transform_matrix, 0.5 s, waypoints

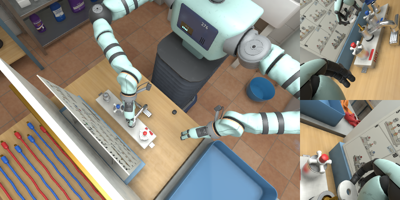R 518 65 144, 0 0 -100, 74 67 0, 19, tips 14 17 91, 15 60 91, 5 38 53. L 387 299 152, 0 0 -100, -84 54 0, 45, tips 12 -11 104, 20 -68 105, 5 -68 105. Base. Camera 653 234 881, -32 -22 -92, -71 70 9
right matrix: -0.668 0.744 0.001 0.518 0.744 0.668 0.001 0.065 0.000 0.001 -1.000 0.144; gripper: 0.019; thumb: 0.014 0.017 0.091; index: 0.015 0.060 0.091; middle: 0.005 0.038 0.053
left matrix: -0.535 -0.845 0.002 0.387 -0.845 0.535 0.002 0.299 -0.003 0.000 -1.000 0.152; gripper: 0.045; thumb: 0.012 -0.011 0.104; index: 0.020 -0.068 0.105; middle: 0.005 -0.068 0.105
base: 0.000 0.000 0.000

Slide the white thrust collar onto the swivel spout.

right matrix: -0.668 0.744 0.003 0.517 0.744 0.668 0.003 0.063 0.000 0.004 -1.000 0.124; gripper: 0.004; thumb: 0.014 0.026 0.088; index: 0.016 0.051 0.088
left matrix: -0.535 -0.845 0.002 0.387 -0.845 0.535 0.002 0.299 -0.002 -0.001 -1.000 0.152; index: 0.021 -0.069 0.105; middle: 0.005 -0.068 0.106
